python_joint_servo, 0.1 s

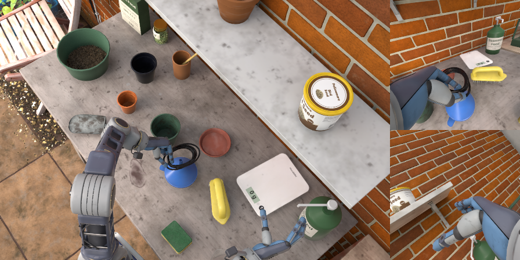R joints -1 -27 -14 142 -6 -38 82, 579 -195 422, 88 47 10, 44 -87 23, 81, tips 13 -10 103, 18 89 104, 3 90 105, -11 90 102. L joints 14 9 -25 124 63 67 -73, 561 205 158, -11 -61 -79, -98 18 0, 4, tips 11 -26 105, 13 -47 106, 5 -38 53, -8 -36 47. Torso joints 472. Camera 183 -234 1528, 34 30 -89, 68 -73 2
right.servo_j([-0.021, -0.475, -0.239, 2.473, -0.112, -0.656, 1.432])
right.gripper.move(0.081)
right.move_thumb(0.013, -0.010, 0.103)
right.move_index(0.018, 0.089, 0.104)
right.move_middle(0.003, 0.090, 0.105)
right.move_ring(-0.011, 0.090, 0.102)
left.servo_j([0.247, 0.152, -0.440, 2.159, 1.096, 1.162, -1.269])
left.gripper.move(0.004)
left.move_thumb(0.011, -0.026, 0.105)
left.move_index(0.013, -0.047, 0.106)
left.move_middle(0.005, -0.038, 0.053)
left.move_ring(-0.008, -0.036, 0.047)
torso.move(0.472)

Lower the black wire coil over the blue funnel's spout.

left.servo_j([0.268, 0.225, -0.431, 2.210, 1.165, 1.134, -1.400])
left.gripper.move(0.000)
left.move_thumb(0.017, -0.061, 0.087)
left.move_index(0.022, -0.010, 0.084)
